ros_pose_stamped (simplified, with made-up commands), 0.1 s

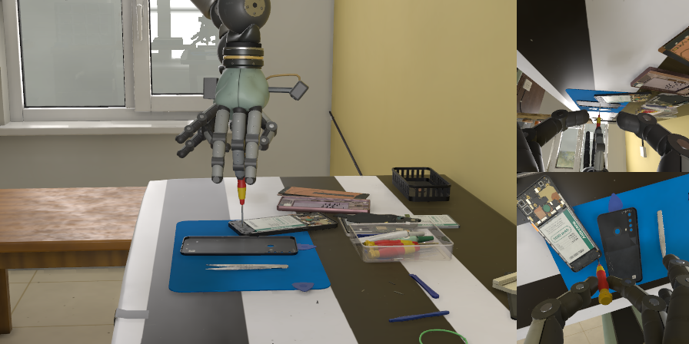R 347 41 808, -2 -11 -99, -16 -98 11, 6, tips 0 -13 144, 23 78 145, 0 10 146, -23 78 145. L 348 270 788, 0 -71 -71, 100 0 0, 29, tips 0 24 129, 23 -102 129, 0 -23 131, -23 -103 129. Base. Camera 321 -1054 1051, 4 97 -22, 100 -4 0
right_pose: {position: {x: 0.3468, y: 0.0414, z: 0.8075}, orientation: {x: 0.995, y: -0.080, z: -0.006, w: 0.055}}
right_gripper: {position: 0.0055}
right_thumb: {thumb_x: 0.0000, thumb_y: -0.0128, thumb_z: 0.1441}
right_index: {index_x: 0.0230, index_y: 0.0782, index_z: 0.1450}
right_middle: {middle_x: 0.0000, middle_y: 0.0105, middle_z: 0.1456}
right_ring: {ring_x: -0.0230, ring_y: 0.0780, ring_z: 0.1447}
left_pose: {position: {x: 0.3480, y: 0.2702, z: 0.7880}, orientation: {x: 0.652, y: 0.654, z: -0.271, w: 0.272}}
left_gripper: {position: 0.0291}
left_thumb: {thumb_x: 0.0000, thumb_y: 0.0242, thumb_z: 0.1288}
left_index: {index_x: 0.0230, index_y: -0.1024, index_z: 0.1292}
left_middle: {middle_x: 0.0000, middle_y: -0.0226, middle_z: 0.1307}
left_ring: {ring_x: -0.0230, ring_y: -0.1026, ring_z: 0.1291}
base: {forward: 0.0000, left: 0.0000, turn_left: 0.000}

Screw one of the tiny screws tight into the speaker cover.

right_pose: {position: {x: 0.3460, y: 0.0395, z: 0.8079}, orientation: {x: 0.984, y: 0.172, z: 0.008, w: 0.055}}
right_gripper: {position: 0.0000}
right_thumb: {thumb_x: 0.0000, thumb_y: 0.0060, thumb_z: 0.1347}
right_index: {index_x: 0.0230, index_y: 0.0779, index_z: 0.1451}
right_middle: {middle_x: 0.0000, middle_y: -0.0179, middle_z: 0.1293}
right_ring: {ring_x: -0.0230, ring_y: 0.0783, ring_z: 0.1446}
left_pose: {position: {x: 0.3482, y: 0.2701, z: 0.7881}, orientation: {x: 0.652, y: 0.654, z: -0.270, w: 0.272}}
left_thumb: {thumb_x: 0.0000, thumb_y: 0.0241, thumb_z: 0.1288}
left_index: {index_x: 0.0230, index_y: -0.1016, index_z: 0.1300}
left_middle: {middle_x: 0.0000, middle_y: -0.0227, middle_z: 0.1307}
left_ring: {ring_x: -0.0230, ring_y: -0.1026, ring_z: 0.1292}
